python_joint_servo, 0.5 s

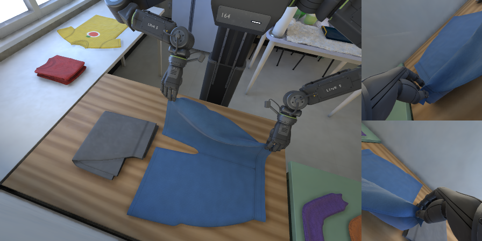R joints 55 56 -81 134 26 -80 80, 421 -158 226, 0 0 -100, 100 0 0, 0, tips 14 39 104, 17 53 105, 4 49 106, -11 44 102, -23 47 92. L joints 71 62 -120 117 9 -51 98, 421 252 105, 0 0 -100, -100 0 0, 1, tips 15 -36 104, 19 -52 105, 2 -48 105, -11 -45 103, -23 -45 92. Torso joints 849. Base. Camera 880 -20 712, -59 -13 -80, -31 95 7
right.servo_j([0.964, 0.977, -1.411, 2.330, 0.457, -1.404, 1.392])
right.gripper.move(0.000)
right.move_thumb(0.014, 0.039, 0.104)
right.move_index(0.017, 0.053, 0.105)
right.move_middle(0.004, 0.049, 0.106)
right.move_ring(-0.011, 0.044, 0.102)
right.move_little(-0.023, 0.047, 0.092)
left.servo_j([1.237, 1.082, -2.095, 2.047, 0.152, -0.887, 1.713])
left.gripper.move(0.001)
left.move_thumb(0.015, -0.036, 0.104)
left.move_index(0.019, -0.052, 0.105)
left.move_middle(0.002, -0.048, 0.105)
left.move_ring(-0.011, -0.045, 0.103)
left.move_little(-0.023, -0.045, 0.092)
torso.move(0.849)
base.move(0.000, 0.000, 0.000)

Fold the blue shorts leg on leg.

right.servo_j([0.963, 0.979, -1.411, 2.339, 0.455, -1.409, 1.395])
right.move_thumb(0.018, 0.072, 0.081)
right.move_index(0.016, 0.034, 0.097)
right.move_middle(0.004, 0.037, 0.100)
left.servo_j([1.237, 1.087, -2.096, 2.055, 0.148, -0.890, 1.714])
left.gripper.move(0.000)
left.move_thumb(0.018, -0.070, 0.082)
left.move_index(0.017, -0.032, 0.096)
left.move_middle(0.004, -0.037, 0.100)
base.move(0.108, 0.000, 0.000)
